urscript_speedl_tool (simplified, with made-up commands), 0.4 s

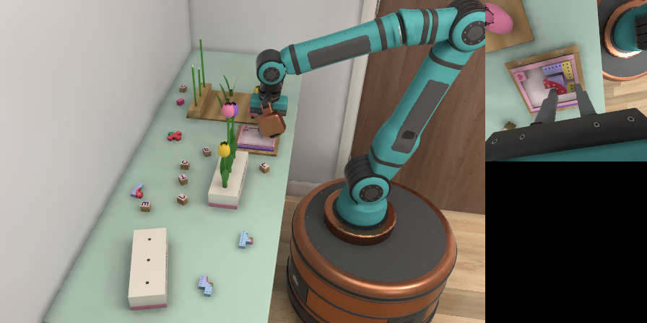R 85 897 1263, 0 100 0, 99 0 -17, 33. Base. Camera 949, 0 63 78, 100 0 0

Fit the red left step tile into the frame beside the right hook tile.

speedl(in_tool([0.008, 0.007, 0.027, 0.00, 0.00, 0.00]), a=5)
rq_move(187)
set_base([0.000, 0.000, 0.000])
